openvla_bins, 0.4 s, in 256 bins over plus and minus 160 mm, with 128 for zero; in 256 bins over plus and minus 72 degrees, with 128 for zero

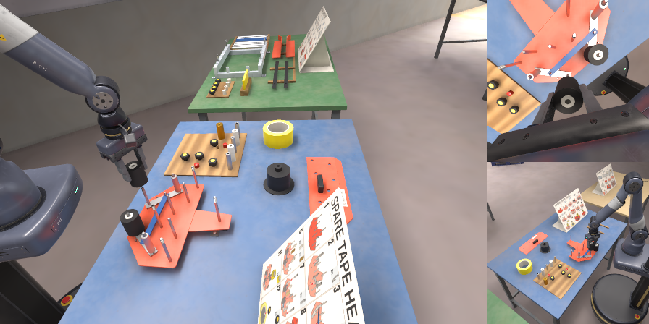R -296 24 787, 10 79 61, -54 55 -64, 47. Base. Camera 625, -9 -79 -61

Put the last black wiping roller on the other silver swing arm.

129 135 134 128 128 128 86 128 128 128
